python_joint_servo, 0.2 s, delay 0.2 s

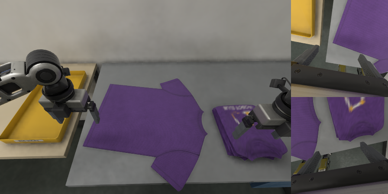R joints 10 75 -17 129 74 -94 42, 310 -332 963, 0 0 -100, 0 -100 0, 110. L joints 54 55 -62 121 72 -97 59, 367 220 956, 0 0 -100, 0 -100 0, 110. Torso joints 481. Base. Head 0 49. Camera 118 0 1351, 66 0 -75, 0 -100 0
right.servo_j([0.172, 1.315, -0.297, 2.248, 1.299, -1.637, 0.728])
right.gripper.move(0.110)
left.servo_j([0.946, 0.963, -1.089, 2.105, 1.250, -1.699, 1.036])
left.gripper.move(0.110)
torso.move(0.481)
base.move(0.000, 0.000, 0.000)
head.move(0.001, 0.850)

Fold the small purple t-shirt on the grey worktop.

right.servo_j([0.183, 1.320, -0.288, 2.253, 1.317, -1.650, 0.731])
left.servo_j([0.957, 0.964, -1.082, 2.111, 1.264, -1.711, 1.040])
torso.move(0.435)
head.move(-0.001, 0.849)
